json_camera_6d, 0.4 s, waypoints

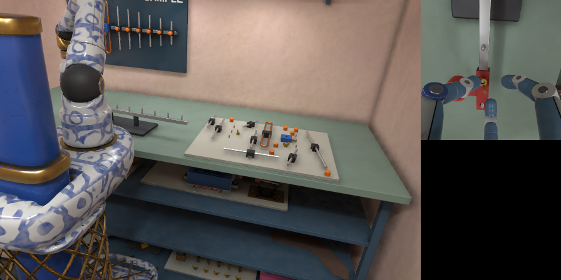R -579 -196 1284, -6 92 40, -70 24 -67, 34, tips 0 -25 147, 22 12 147, -22 12 147. Base. Camera 500, 6 -91 -41
{"arm": {"position": [-0.579, -0.196, 1.284], "rotation": [0.708, 0.318, -0.631, -0.704, 0.245, -0.667], "gripper": 0.034, "thumb": [0.000, -0.025, 0.147], "index": [0.022, 0.012, 0.147], "middle": [-0.022, 0.012, 0.147]}, "base": [0.000, 0.000, 0.000]}

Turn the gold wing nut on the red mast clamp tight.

{"arm": {"position": [-0.581, -0.185, 1.288], "rotation": [0.664, 0.333, -0.669, -0.745, 0.224, -0.628], "gripper": 0.034, "thumb": [0.000, -0.024, 0.146], "index": [0.022, 0.012, 0.147], "middle": [-0.022, 0.013, 0.147]}, "base": [0.000, 0.000, 0.000]}
